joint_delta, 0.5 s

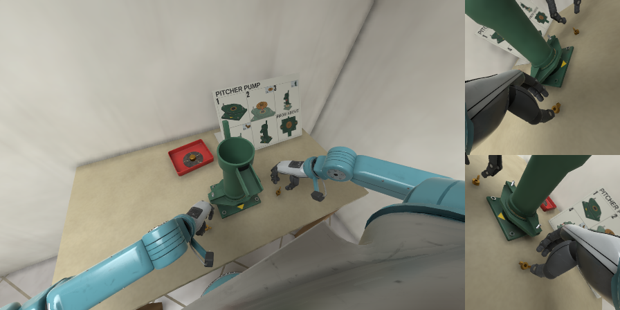R joints -36 60 13 131 44 -44 13, 324 -340 77, 0 0 -100, 93 36 0, 30, tips 15 25 125, 24 69 125, 6 69 125. L joints 44 21 -83 118 13 -74 49, 329 -40 57, 0 -1 -100, -74 67 0, 30, tips 15 -24 124, 24 -69 125, 7 -69 126. Torso joints 320. Base. Head -28 50. Camera 132 -36 611, 57 -30 -77, -46 -89 0

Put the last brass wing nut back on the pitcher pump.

R507527470470529545456501t500500500i500500500m500500500 L493503495483494523494500t500500500i500500500m500500499 B500500500
